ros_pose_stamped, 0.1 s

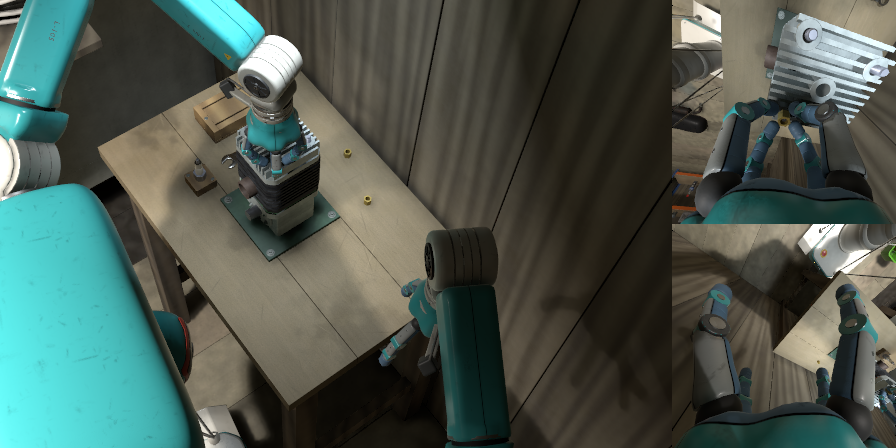R 454 -160 318, 0 0 -100, -1 100 0, 126, tips 0 -73 123, 72 0 123, 0 72 123, -72 0 123. L 404 233 236, 0 -1 -100, 34 94 -1, 20, tips 0 17 123, 17 0 123, 0 -16 123, -17 0 123. Base. Camera 94 -497 1399, 26 43 -86, 89 -45 4
right_pose: {position: {x: 0.4536, y: -0.1595, z: 0.3181}, orientation: {x: 0.003, y: -1.000, z: 0.000, w: 0.001}}
right_gripper: {position: 0.1261}
right_thumb: {thumb_x: 0.0000, thumb_y: -0.0726, thumb_z: 0.1232}
right_index: {index_x: 0.0724, index_y: 0.0000, index_z: 0.1233}
right_middle: {middle_x: 0.0000, middle_y: 0.0724, middle_z: 0.1233}
right_ring: {ring_x: -0.0724, ring_y: 0.0000, ring_z: 0.1233}
left_pose: {position: {x: 0.4039, y: 0.2328, z: 0.2358}, orientation: {x: 0.172, y: 0.985, z: -0.005, w: 0.003}}
left_gripper: {position: 0.0197}
left_thumb: {thumb_x: 0.0000, thumb_y: 0.0166, thumb_z: 0.1232}
left_index: {index_x: 0.0168, index_y: 0.0000, index_z: 0.1230}
left_middle: {middle_x: 0.0000, middle_y: -0.0165, middle_z: 0.1230}
left_ring: {ring_x: -0.0169, ring_y: 0.0000, ring_z: 0.1234}
base: {forward: 0.0000, left: 0.0000, turn_left: 0.000}

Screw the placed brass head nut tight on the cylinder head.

right_pose: {position: {x: 0.4533, y: -0.1599, z: 0.3182}, orientation: {x: 0.003, y: -1.000, z: 0.000, w: 0.002}}
right_middle: {middle_x: 0.0000, middle_y: 0.0723, middle_z: 0.1233}
left_pose: {position: {x: 0.4038, y: 0.2322, z: 0.2364}, orientation: {x: -0.089, y: 0.996, z: -0.006, w: 0.003}}
left_gripper: {position: 0.0107}
left_thumb: {thumb_x: 0.0000, thumb_y: 0.0116, thumb_z: 0.1232}
left_index: {index_x: 0.0118, index_y: 0.0000, index_z: 0.1230}
left_middle: {middle_x: 0.0000, middle_y: -0.0115, middle_z: 0.1230}
left_ring: {ring_x: -0.0109, ring_y: 0.0000, ring_z: 0.1234}
